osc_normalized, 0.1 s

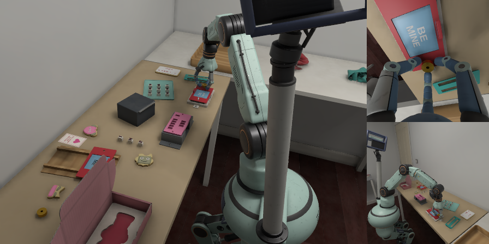R 264 -515 892, 1 0 -100, 69 -72 1, 33, tips 0 -24 147, 21 12 146, -21 12 146. Base. Camera 16 793 1595, 21 -79 -58, -95 -30 7

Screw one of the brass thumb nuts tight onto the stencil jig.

[0.000, 0.000, 0.000, 0.000, -0.001, 0.357, 0.54, 0.000, 0.000, 0.000, 0.000, 0.000, 0.000, 0.000, 0.000, 0.000, 0.000, 0.000, 0.000]
